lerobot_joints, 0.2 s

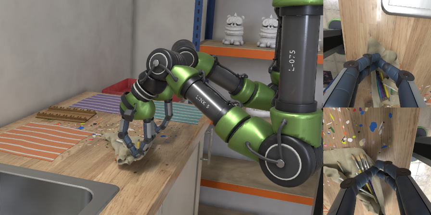R joints -27 -10 128 -15 -82 -159, 410 -82 969, -1 0 -100, -100 -6 1, 0, tips 0 -6 146, 12 4 148, -12 4 147. L joints -23 -13 131 -15 -81 -160, 401 117 968, -1 0 -100, 100 1 -1, 0, tips 0 6 146, 12 -1 146, -12 -4 147. Torso joints 697. Base. Camera 86 950 1330, 28 -92 -27, -95 -30 5
{"right_j1.pos": -27.2, "right_j2.pos": -9.6, "right_j3.pos": 128.2, "right_j4.pos": -14.8, "right_j5.pos": -81.9, "right_j6.pos": -159.1, "right_grip.pos": 0, "right_thumb_x.pos": 0.0, "right_thumb_y.pos": -6.2, "right_thumb_z.pos": 146.3, "right_index_x.pos": 11.5, "right_index_y.pos": 4.3, "right_index_z.pos": 148.2, "right_middle_x.pos": -11.5, "right_middle_y.pos": 4.3, "right_middle_z.pos": 147.2, "left_j1.pos": -22.6, "left_j2.pos": -13.1, "left_j3.pos": 131.1, "left_j4.pos": -14.5, "left_j5.pos": -81.2, "left_j6.pos": -159.5, "left_grip.pos": 0, "left_thumb_x.pos": 0.0, "left_thumb_y.pos": 5.6, "left_thumb_z.pos": 145.7, "left_index_x.pos": 11.5, "left_index_y.pos": -1.3, "left_index_z.pos": 146.2, "left_middle_x.pos": -11.5, "left_middle_y.pos": -4.0, "left_middle_z.pos": 147.0, "t1.pos": 696.8, "forward.pos": 0.0, "left.pos": 0.0, "turn_left.pos": 0.0}

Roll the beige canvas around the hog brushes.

{"right_j1.pos": -27.5, "right_j2.pos": -8.9, "right_j3.pos": 129.4, "right_j4.pos": -15.9, "right_j5.pos": -83.7, "right_j6.pos": -158.0, "right_grip.pos": 0, "right_thumb_x.pos": 0.0, "right_thumb_y.pos": 13.2, "right_thumb_z.pos": 135.6, "right_index_x.pos": 11.5, "right_index_y.pos": -13.5, "right_index_z.pos": 139.3, "right_middle_x.pos": -11.5, "right_middle_y.pos": -10.2, "right_middle_z.pos": 140.4, "left_j1.pos": -22.1, "left_j2.pos": -10.3, "left_j3.pos": 132.8, "left_j4.pos": -14.1, "left_j5.pos": -85.4, "left_j6.pos": -161.1, "left_grip.pos": 0, "left_thumb_x.pos": 0.0, "left_thumb_y.pos": -14.1, "left_thumb_z.pos": 135.0, "left_index_x.pos": 11.5, "left_index_y.pos": 12.8, "left_index_z.pos": 138.4, "left_middle_x.pos": -11.5, "left_middle_y.pos": 11.7, "left_middle_z.pos": 139.1, "t1.pos": 696.8, "forward.pos": 0.0, "left.pos": 0.0, "turn_left.pos": 0.0}
